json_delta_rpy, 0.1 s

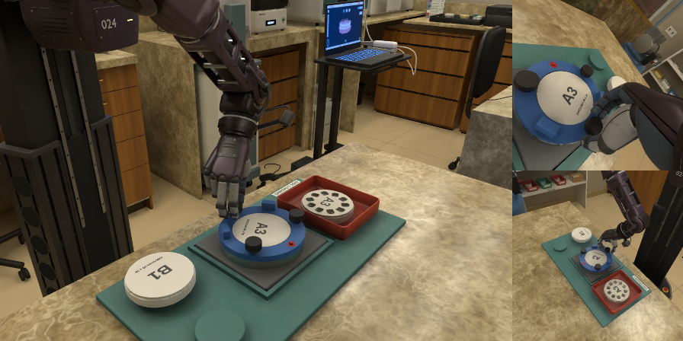R 442 -154 66, -1 2 -100, 10 -100 -2, 33, tips 13 16 105, 20 61 105, 5 62 105, -8 34 51, -18 33 46. Base. Camera 699 -678 427, -34 82 -45, 92 39 0

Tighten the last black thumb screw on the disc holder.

{"arm": {"position": {"x": 0.9, "y": 0.3, "z": -0.8}, "rotation": {"roll": -0.4, "pitch": -0.2, "yaw": 10.6}, "grip": 0.40}}
